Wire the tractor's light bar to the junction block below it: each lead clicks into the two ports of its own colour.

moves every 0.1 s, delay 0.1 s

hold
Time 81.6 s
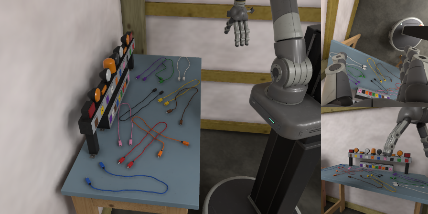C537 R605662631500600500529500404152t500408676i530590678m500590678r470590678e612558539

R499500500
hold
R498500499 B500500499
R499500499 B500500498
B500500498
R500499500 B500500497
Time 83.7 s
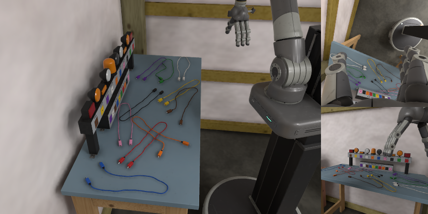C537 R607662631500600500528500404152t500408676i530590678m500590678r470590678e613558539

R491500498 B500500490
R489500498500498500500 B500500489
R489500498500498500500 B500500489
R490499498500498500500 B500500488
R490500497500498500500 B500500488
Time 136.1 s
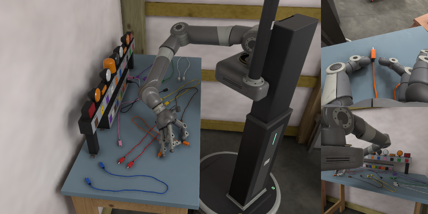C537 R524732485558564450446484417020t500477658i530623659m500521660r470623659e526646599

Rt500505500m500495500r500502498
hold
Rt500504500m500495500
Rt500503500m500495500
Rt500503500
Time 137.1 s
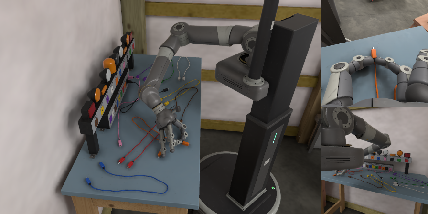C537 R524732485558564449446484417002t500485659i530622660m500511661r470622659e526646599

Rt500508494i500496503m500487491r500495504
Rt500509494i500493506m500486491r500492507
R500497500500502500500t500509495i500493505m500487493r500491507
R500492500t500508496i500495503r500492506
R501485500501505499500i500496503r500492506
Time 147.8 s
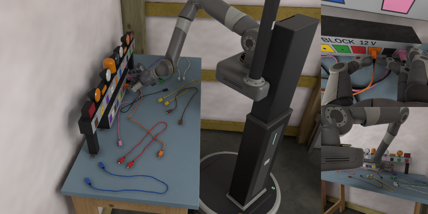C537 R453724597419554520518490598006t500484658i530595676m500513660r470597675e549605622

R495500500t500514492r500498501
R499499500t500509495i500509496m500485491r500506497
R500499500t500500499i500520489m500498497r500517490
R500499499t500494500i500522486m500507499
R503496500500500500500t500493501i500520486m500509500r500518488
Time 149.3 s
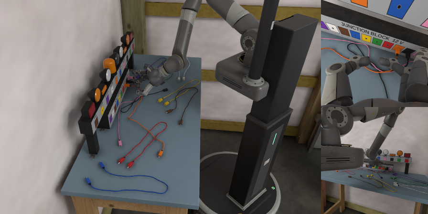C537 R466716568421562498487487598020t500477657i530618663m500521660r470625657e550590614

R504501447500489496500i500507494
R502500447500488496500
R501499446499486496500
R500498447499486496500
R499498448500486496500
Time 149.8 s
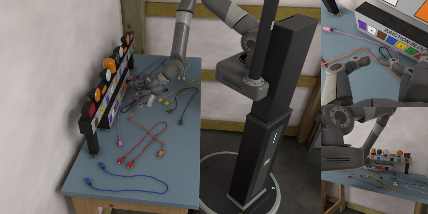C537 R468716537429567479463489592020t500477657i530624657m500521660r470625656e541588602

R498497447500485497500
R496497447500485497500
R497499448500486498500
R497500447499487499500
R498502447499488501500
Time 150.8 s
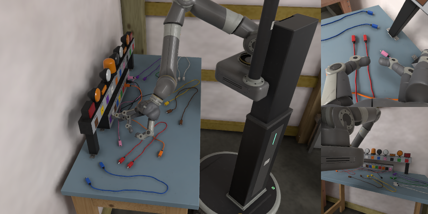C537 R468720477445567450425488565020t500477657i530625657m500521660r470625656e524597571

R505511454499494504500
R505510460499495504500
R504507472499496503500
R502504484499497502500
R501501493
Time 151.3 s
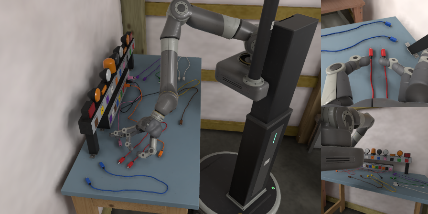C537 R470724458446563444421484559020t500477657i530625657m500521660r470625656e519606560

R501500498
hold
hold
R498504499
R496510496500499500500
R494515494
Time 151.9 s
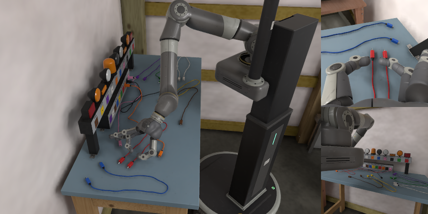C537 R469726457446563444420484558020t500477657i530625657m500521660r470625656e518608559

R494516494500499499500
R496512496
R499508499
R500504500
R500501500
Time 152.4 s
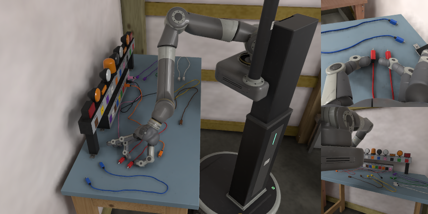C537 R467732455448564443419485557020t500477657i530625657m500521660r470625656e517614557

Rr500499501
Rt500500501
Rt500504501m500496500
Rt500505500m500495500
Rt500505500m500495500
Rt500504500m500495500
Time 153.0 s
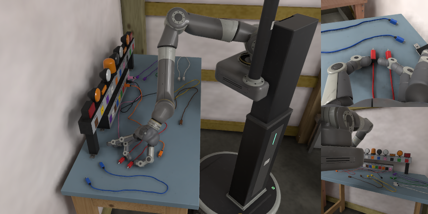C537 R467732454448564443419484557012t500481658i530625657m500517660r470625657e517614557

Rt500503500m500495500
Rt500503500m500495500
Rt500504500m500495500
Rt500501499m500498499
Rt500504497i500497502m500492495r500495504
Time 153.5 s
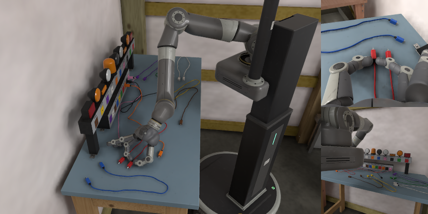C537 R467732455448564443419484557006t500484659i530625657m500513661r470625657e517614557

Rt500507495i500493506m500486491r500493506
Rt500509494i500493506m500485490r500493506
R500497500500501500500t500510494i500492506m500484491r500492506
R500492500500502500500i500492506r500492506
R501485500499505500500i500492506r500492506
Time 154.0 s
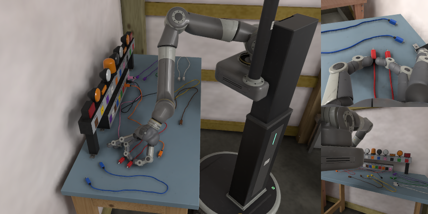C537 R467731455447564444420484558006t500483659i530614665m500512660r470616664e517612556

R500480500499507500500t500507496i500492505m500488494r500492505
R500482500500507500500i500492505m500490495r500492505
R500486499500506500500i500493504m500488493r500492505
R500493500i500492504m500490494r500492505
Rt500505497i500493504m500492496r500492505
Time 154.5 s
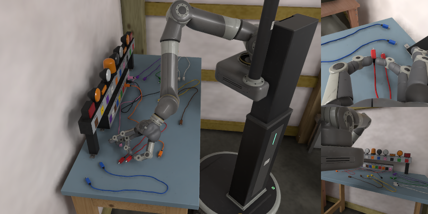C537 R467723455441563450427485567006t500483659i530604672m500512661r470605671e519604553

Ri500493503r500492504
Ri500494503
hold
R500498505501501500500i500497501r500497501
R499495512501503499500
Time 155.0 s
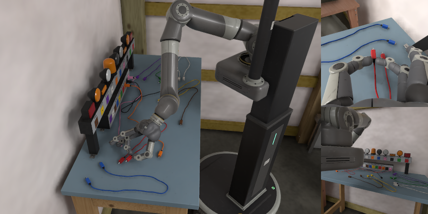C537 R467723456441564451427484567006t500483659i530595676m500512661r470596676e519604553

R497492521500504497500
R496489531501506496500
R496487541501508495500
R495486548501510494500m500491495
R495487551501510494500t500507496m500490494
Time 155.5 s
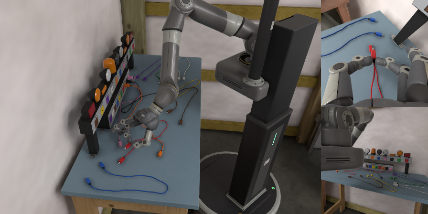C537 R465717475440569459436489576006t500483659i530594676m500512661r470595676e525592562

R495488552501510495500m500488493
R496490552500511496500t500508495m500487492
R497491552500511497500t500509494m500485491
R498494553500511498500t500508495m500487492
R498496553500511499500t500509494m500485491
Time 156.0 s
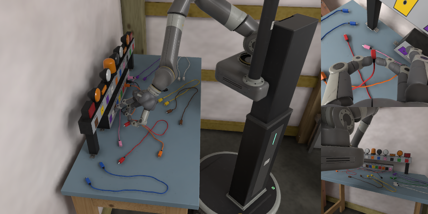C537 R462712504438573472452493588006t500483659i530594676m500512661r470594676e533581575

R499497553500512500500t500508495m500487492
R500499553501512501500t500506496i500499500m500491495r500499501
R501501553501512502500t500505497m500492496
R501502553501512502500i500501500r500499500
R502504553501513503500i500501500
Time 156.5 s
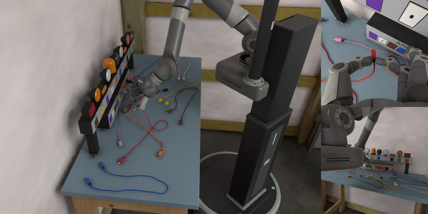C537 R462711535432572487473492596006t500483659i530593676m500512661r470594677e540579588

R502505553501513504500m500491495r500501499
R503507553501513504500
R503508552502513504500m500492496
R503510551502513503500m500491495
R502511550502513503500
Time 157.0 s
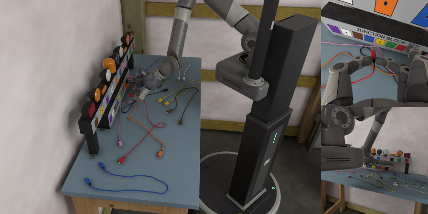C537 R463715565426567507499489599006t500483659i530594676m500512661r470594676e543583600

R499512545502513503500m500492496
R495512538501513503500
R491511527501511502500t500506496m500491494
R489510517501509501500t500507496m500489494
R490507509500507500500t500508495m500488493
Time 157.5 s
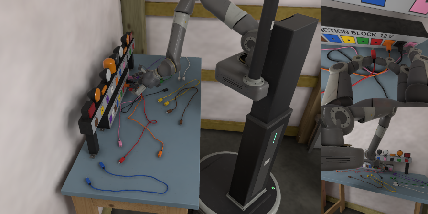C537 R460722584427564524521487597006t500483659i530594676m500512661r470594676e541591604

R493503503500504500500t500507496m500489494
R497501500500502500500t500506497m500491495r500499500
Rt500505497m500492496
hold
Rr500501500
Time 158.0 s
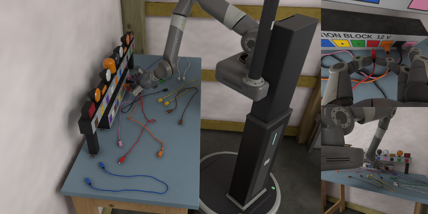C537 R458723584428564527525488596006t500483659i530594676m500512661r470593676e539593603

R500500500t500506497m500491495
R498500501501500500500t500507496m500490494
R496501502m500489494
R493501502501499501500
R491501502502498502500
R492501502502498504500
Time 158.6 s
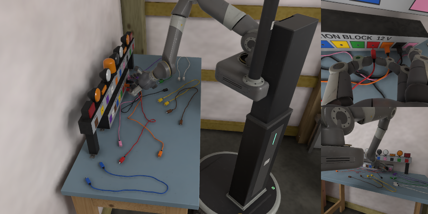C537 R455723585427563527524486596006t500483659i530594676m500512661r470595676e538594603

R493501501502497507500t500508495m500488493
R493501501502497508500t500509495m500486492
R492501501502497507500t500511493m500483490
R490501502t500512493m500481489
R489500502500498502500t500513492m500480487
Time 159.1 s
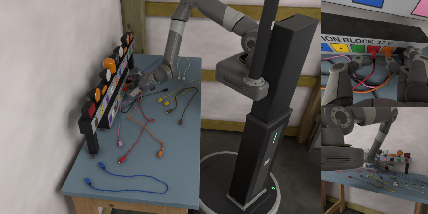C537 R452724585420554526521486597006t500483658i530594676m500512660r470595676e537601606

R489500502t500515491m500478486
R489501502
Rt500514492
hold
hold
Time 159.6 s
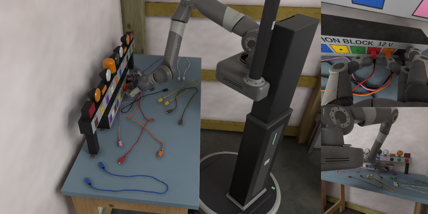C537 R451724586419553525521486597006t500484658i530594676m500513660r470596676e537601607

R495499501t500512493i500503499m500479488r500502499
R499499500t500505496i500514493m500490494r500513493
R500499500t500496499i500521487m500503499r500525485
R501499500t500493500i500524484m500508500r500521487
R503497500t500492500i500518487m500510500r500516489
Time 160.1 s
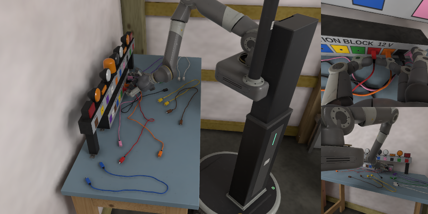C537 R452723586419553525520486597009t500482657i530613666m500514659r470616664e537601607

R507493500500499499500t500495501i500512491m500508501r500509493
R512488499500497497500m500503500
R517485499499494495500
R521485503499489493500
R523488507500484492500r500502498
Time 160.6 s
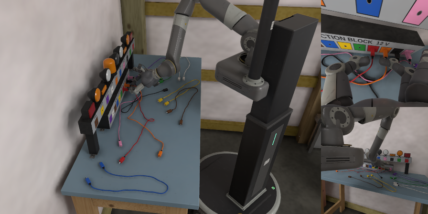C537 R459717585421559517510485598022t500476658i530625657m500522660r470623658e545589608

R522493512500481493500
R520498516500480495500
R518501517500480496500
R516502516500481497500
R515502515500482497500
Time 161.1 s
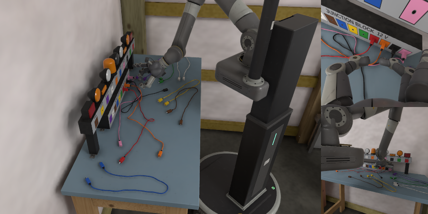C537 R470716592425566489473485595022t500476658i530625657m500522660r470623659e564584622

R514502515500483497500
R513502514500484498500
R511502514501485499500
R510502514501486499500
R509501514501487498500
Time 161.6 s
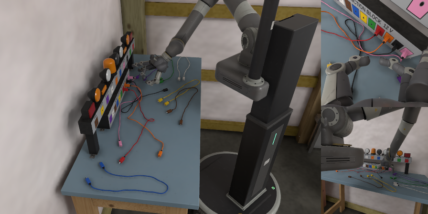C537 R477717599435569470445484582022t500476658i530625657m500522660r470623659e589600642

R509500515501486498500e552565528
R510500516501484499500e543563519
R510501516501483499500e527549510
R511501516501481498500
R512502519502477497500
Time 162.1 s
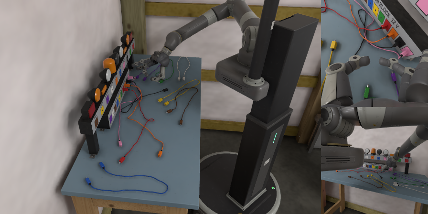C537 R483717608449572454422484561022t500476658i530625657m500522660r470623659e608628651

R512502522503475498500
R512503523503473498500
R511504524503471498500
R510505525504471498500
R510506525504472498500e461497493
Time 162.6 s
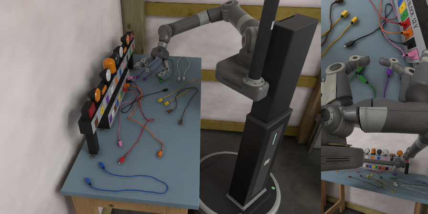C537 R490719621479576439402483513022t500476658i530625657m500522660r470623659e596632650

R509507525504472499500e458499492
R509509524504472500500e458499490
R508510522504474500500e460497488
R507510518504479499500e466498488
R503505513504485499500e476499491
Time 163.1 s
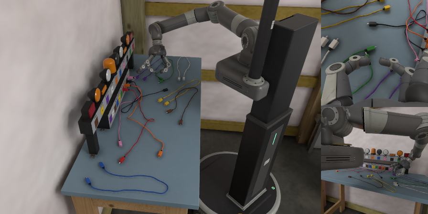C537 R496724634508580440408483466022t500476658i530625657m500522660r470623659e577632645

R502503508503491500500e485499495
R501502503501496500500e493499497
hold
hold
hold
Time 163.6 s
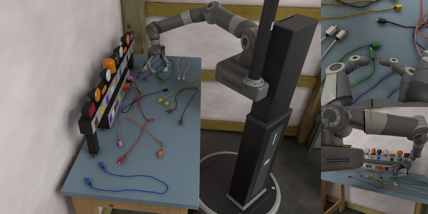C537 R496725636513581442411484458022t500476658i530625657m500522660r470623659e573632643

R500505499501499500500
R500510497
R500515495
R501517495500500499500
R501514496
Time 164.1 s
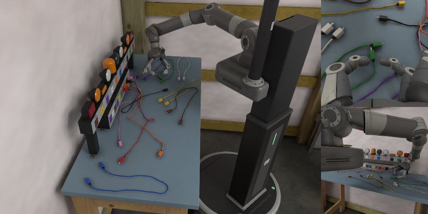C537 R496731634514581443411485457022t500476658i530625657m500522660r470623659e572635643

R500508498
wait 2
R500501500
hold
Rt500505500m500496500r500502498
hold
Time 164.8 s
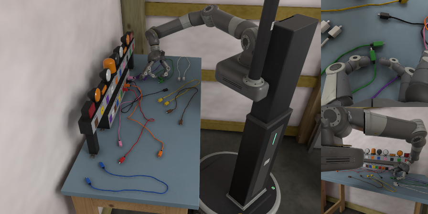C537 R496733634514581443411485457021t500477658i530625657m500521660r470623659e572636643

Rm500496500
Rt500503500m500496500
Rt500503500m500496500
Rm500496500
Rt500503500m500496500
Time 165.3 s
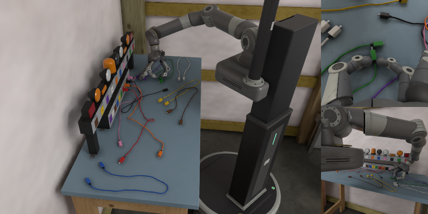C537 R496733634514581443411485457010t500482658i530625657m500515660r470622660e572636643

Rt500500499m500498499
Rt500504497i500495504m500492496r500499500
Rt500507496i500493506m500488493r500495504
R501498500t500504497i500493506m500493496r500492506
R501494500500501500500t500505498i500492506r500493505
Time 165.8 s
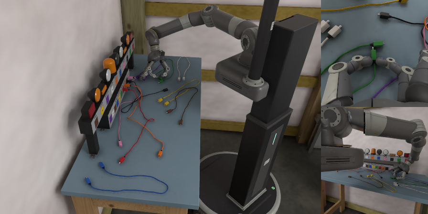C537 R496733634514581443411485457007t500483658i530619662m500513659r470616665e572636643

R500489500500503500500t500506497i500492506m500493497r500494504
R500483500500506500500i500492506m500491496r500498501
R500480500500507500500t500504498i500492505m500495498r500501499
R500483500500506500500i500492505r500503498e513494505
R500490500500504500500i500492505e510497503
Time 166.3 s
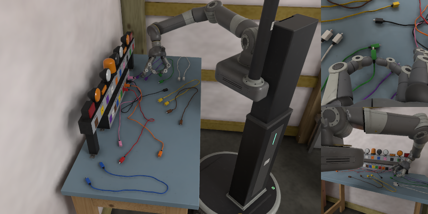C537 R496724634508581443407485465007t500483658i530607670m500513659r470603673e578631645

Ri500492505
hold
hold
hold
hold
hold
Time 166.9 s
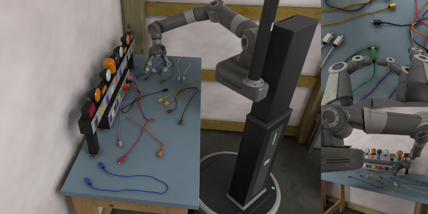C537 R496723634507581442407485467007t500483658i530599675m500513659r470604673e579631645

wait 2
R500498498500505500500
R499496497500511500500
R499492496500518501500
R499491494500524501500
R499490493499528501500t500505497m500493497e546497509
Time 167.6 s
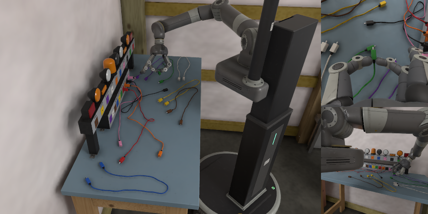C537 R495721632492582443401485492007t500483658i530599675m500513659r470604673e590629649

R498491492499530502500t500506496m500492496e548497507
R498493492500530502500t500507496m500490496e545494504
R498495492500529501500t500508495m500489495e540491501
R498498493499528501500t500509495m500488494
R498500493500528502500t500509494m500487493
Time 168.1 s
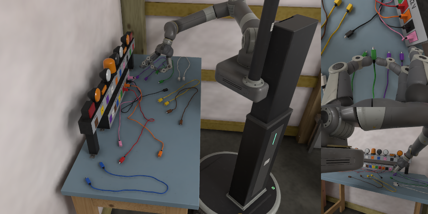C537 R493718628461581456413483546007t500483658i530599675m500513659r470604673e611625651

R499501494501526502500t500511494m500486493
R499502493500523501500
R498503493500521501500e487456490
R498503495500518501500
R499503495500516500500
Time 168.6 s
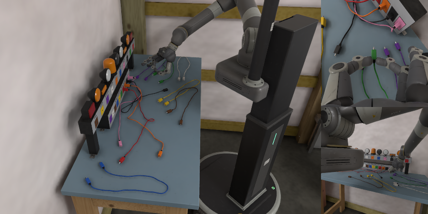C537 R492719625445580477440481578006t500483658i530599675m500513660r470605672e610605646

R499504495500514500500
R498503495500514500500
R497503496501514500500e441452461
R496502497501513501500e446464461
R497503499501514501500e453475465
